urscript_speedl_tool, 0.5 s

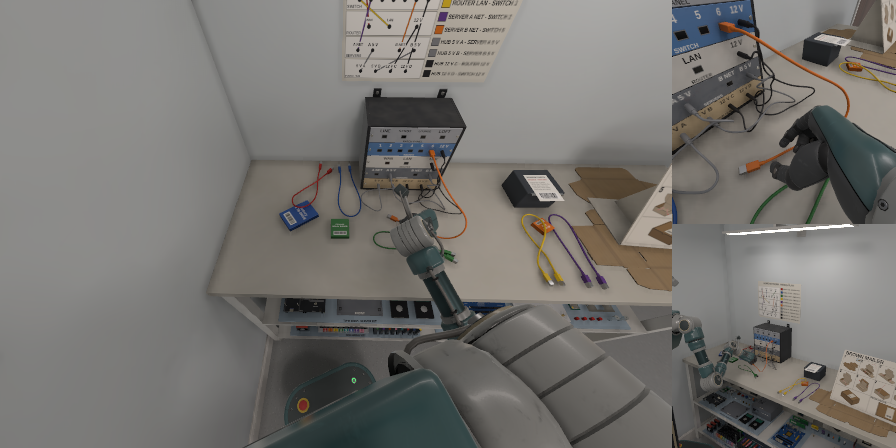R 220 581 424, -19 82 55, 94 -1 33, 12, tips 15 27 124, 15 66 125, 6 44 75, -10 40 66, -21 39 59. Base. Camera 633, 0 82 58, 100 0 0

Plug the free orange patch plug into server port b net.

speedl(in_tool([-0.015, 0.047, -0.047, 0.35, 0.00, -0.50]), a=5)
rq_move(221)
set_thumb([0.000, 0.000, 0.000])
set_index([0.000, 0.000, 0.000])
set_middle([0.000, 0.000, 0.000])
set_ring([0.000, 0.000, 0.000])
set_little([0.000, 0.000, 0.000])
set_base([0.000, 0.000, 0.000])
